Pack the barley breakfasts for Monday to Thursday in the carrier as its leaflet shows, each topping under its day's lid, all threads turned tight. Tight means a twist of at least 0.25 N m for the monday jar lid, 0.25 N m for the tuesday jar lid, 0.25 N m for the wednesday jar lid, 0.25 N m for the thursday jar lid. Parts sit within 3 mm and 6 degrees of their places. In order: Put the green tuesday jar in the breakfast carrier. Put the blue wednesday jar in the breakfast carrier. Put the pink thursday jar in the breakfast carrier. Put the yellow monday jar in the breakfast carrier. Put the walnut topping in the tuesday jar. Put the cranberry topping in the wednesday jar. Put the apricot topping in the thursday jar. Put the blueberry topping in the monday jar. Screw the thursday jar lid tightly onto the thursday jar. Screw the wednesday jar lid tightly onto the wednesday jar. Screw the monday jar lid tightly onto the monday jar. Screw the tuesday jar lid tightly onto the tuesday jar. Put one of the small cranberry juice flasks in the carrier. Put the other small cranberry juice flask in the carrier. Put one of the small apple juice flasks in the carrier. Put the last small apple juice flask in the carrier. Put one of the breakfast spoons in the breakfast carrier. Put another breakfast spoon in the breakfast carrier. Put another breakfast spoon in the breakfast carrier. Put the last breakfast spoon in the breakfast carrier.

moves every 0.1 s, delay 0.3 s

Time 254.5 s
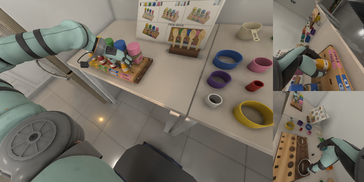C556 R650515232500600500472500596064t512501605i518578605m504578605e614514174 L471572330507597524401503516036t511485604i517436606m503437605e385518287 E533540

L499485499e499503501
L500471500
L504459504499495500500
L510452510497489499500
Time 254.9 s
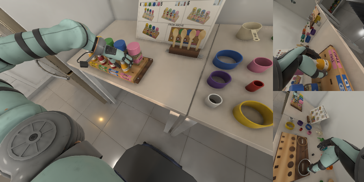C556 R650515232500600500472500596064t512501605i518578605m504578605e614514174 L471571330507597524401503516040t512487604i517434606m503435605e384518287 E533540

L521459522496483499500
L532471533496479499500
L539481538496477499500
L542487538496477498500
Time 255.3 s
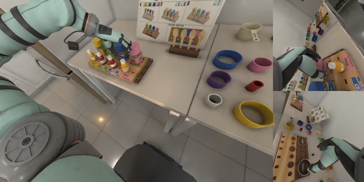C556 R650515233500600500472500596064t512501605i518578605m504578605e615514174 L474553334505598521400504504040t512487604i517434606m503435605e386518289 E533540

L547492532497476497500e547501537
L551496524498476497500
L554499516498477497500
L556503510498477496500
